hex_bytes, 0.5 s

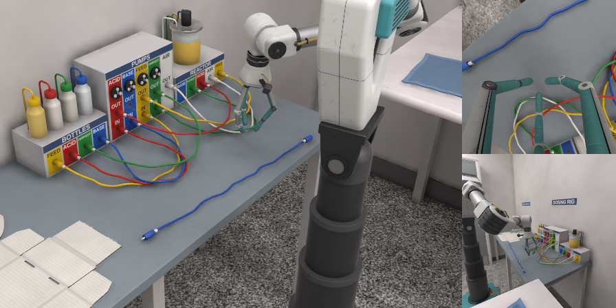R 79 950 1576, -7 100 5, -98 -8 17, 29, tips 0 -20 200, 18 10 200, -18 11 199. Base. Camera 1795, 2 55 83, 100 -3 0

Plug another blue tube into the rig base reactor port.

8B945882A8C1835C28D61800800800800800800800800800800800800
